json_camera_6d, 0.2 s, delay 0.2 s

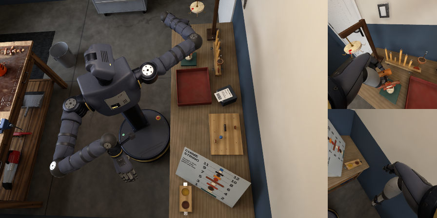R -167 296 1163, 11 38 92, 43 81 -39, 96, tips 15 -12 123, 21 106 124, 4 106 125, -13 107 122, -28 104 102. L 172 -547 1636, 40 62 68, -72 67 -19, 7, tips 16 -32 124, 15 -62 125, 7 -45 63, -10 -43 56, -22 -42 51. Camera 2424, -12 -38 -92
{"right": {"position": [-0.167, 0.296, 1.163], "rotation": [0.897, -0.436, 0.070, 0.427, 0.815, -0.392], "gripper": 0.096, "thumb": [0.015, -0.012, 0.123], "index": [0.021, 0.106, 0.124], "middle": [0.004, 0.106, 0.125], "ring": [-0.013, 0.107, 0.122], "little": [-0.028, 0.104, 0.102]}, "left": {"position": [0.172, -0.547, 1.636], "rotation": [0.575, 0.412, -0.707, -0.716, 0.672, -0.190], "gripper": 0.007, "thumb": [0.016, -0.032, 0.124], "index": [0.015, -0.062, 0.125], "middle": [0.007, -0.045, 0.063], "ring": [-0.010, -0.043, 0.056], "little": [-0.022, -0.042, 0.051]}}

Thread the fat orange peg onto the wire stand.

{"right": {"position": [-0.167, 0.296, 1.163], "rotation": [0.897, -0.436, 0.069, 0.427, 0.815, -0.392], "gripper": 0.096, "thumb": [0.015, -0.012, 0.123], "index": [0.021, 0.106, 0.124], "middle": [0.004, 0.106, 0.125], "ring": [-0.013, 0.107, 0.122], "little": [-0.028, 0.104, 0.102]}, "left": {"position": [0.174, -0.541, 1.646], "rotation": [0.575, 0.412, -0.707, -0.715, 0.672, -0.190], "gripper": 0.000, "thumb": [0.018, -0.048, 0.119], "index": [0.018, -0.046, 0.119], "middle": [0.007, -0.045, 0.063], "ring": [-0.010, -0.043, 0.056], "little": [-0.021, -0.041, 0.051]}}
